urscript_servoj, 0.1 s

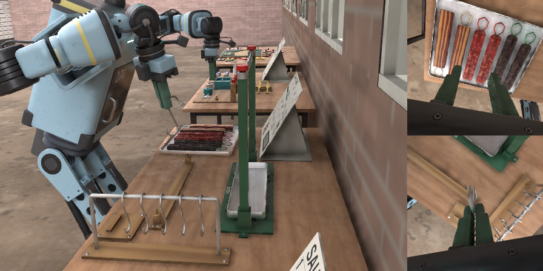R joints 143 97 -102 122 102 -94 -21, 356 -443 339, 16 19 -97, 75 -66 -1, 4. L joints 137 77 -113 129 95 -88 50, 368 354 273, 0 1 -100, 0 -100 -1, 40. Torso joints 442. Base. Camera 617 -1490 576, -15 95 -29, 99 15 -4
servoj([2.4973, 1.6863, -1.7862, 2.1262, 1.7861, -1.6396, -0.3611]) # right
rq_move(246) # right
servoj([2.3964, 1.3409, -1.9656, 2.2446, 1.6576, -1.5443, 0.8798]) # left
rq_move(162) # left
set_torso([0.442])
set_base([0.000, 0.000, 0.0000])

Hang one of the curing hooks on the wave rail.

servoj([2.4748, 1.5730, -1.7563, 2.1986, 1.7935, -1.5862, -0.0884]) # right
rq_move(255) # right
